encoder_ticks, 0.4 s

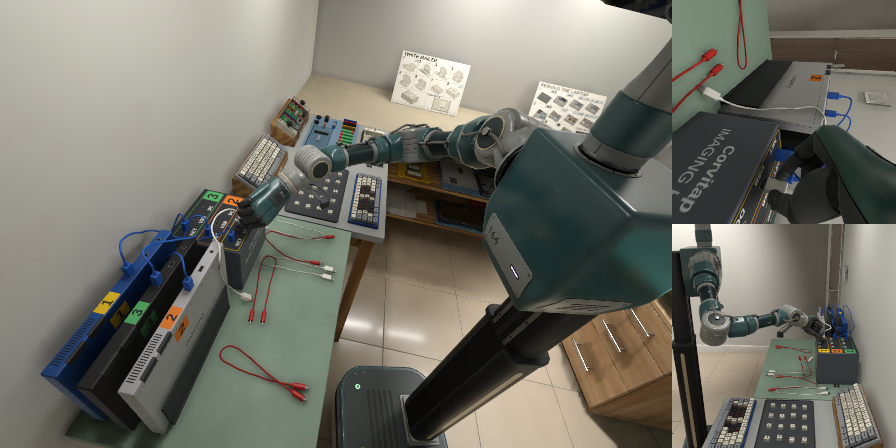R joints 14 59 -27 110 64 -32 -70, 562 -226 176, 76 -13 -64, 17 98 0, 3, tips 16 34 124, 16 58 125, 7 45 62, -10 43 56, -22 42 51. Torso joints 793. Base. Camera 440 329 716, -14 -72 -68, -99 4 16
2205,2717,1740,3297,2774,1689,1249,3,16,34,124,16,58,125,7,45,62,-10,43,56,-22,42,51,793,0,0,2048

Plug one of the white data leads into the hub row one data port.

2335,2696,1698,3227,2908,1490,1276,0,19,45,121,18,46,121,6,45,62,-10,44,56,-21,42,52,793,0,0,2048
